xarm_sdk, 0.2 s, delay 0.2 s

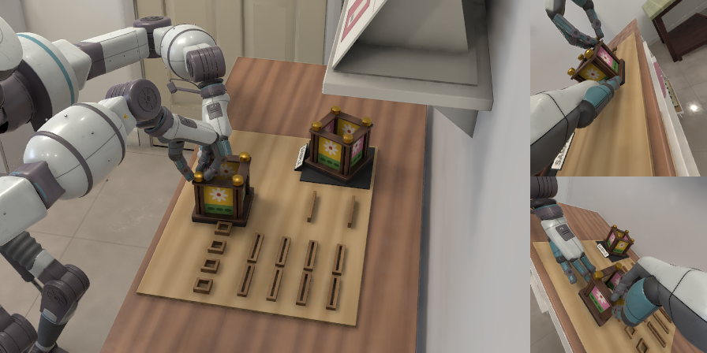R 610 149 139, 1 2 -100, 67 74 2, 11, tips 19 41 152, 33 66 154, 9 78 154. L 544 353 3, 18 6 -98, -65 76 -7, 35, tips 73 -128 92, 37 -177 120, 6 -189 127. Base. Camera 1351 -858 1114, -39 68 -62, 87 49 0
right.set_servo_cartesian([609.6, 148.8, 139.1, 178.8, -0.7, 137.9])
right.set_gripper_position(78)
right.move_thumb(19.1, 40.8, 152.1)
right.move_index(33.5, 66.5, 153.7)
right.move_middle(9.5, 77.8, 154.2)
left.set_servo_cartesian([544.5, 353.0, 2.7, -175.8, 10.3, -138.7])
left.set_gripper_position(250)
left.move_thumb(72.6, -127.9, 91.8)
left.move_index(37.5, -177.4, 119.9)
left.move_middle(6.3, -189.2, 126.7)
base.move(0.0, 0.0, 0.0)

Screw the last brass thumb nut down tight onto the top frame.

right.set_servo_cartesian([613.6, 148.2, 139.1, 178.8, -0.9, 127.1])
right.set_gripper_position(0)
right.move_thumb(25.1, 67.2, 142.3)
right.move_index(30.8, 56.0, 149.4)
right.move_middle(8.2, 62.8, 147.7)
left.set_servo_cartesian([543.7, 354.0, -5.3, -179.6, 9.9, -139.8])
left.set_gripper_position(238)
left.move_thumb(72.3, -128.0, 91.8)
left.move_index(37.8, -171.8, 125.2)
left.move_middle(9.2, -192.8, 119.0)
base.move(0.1, -0.1, 0.0)
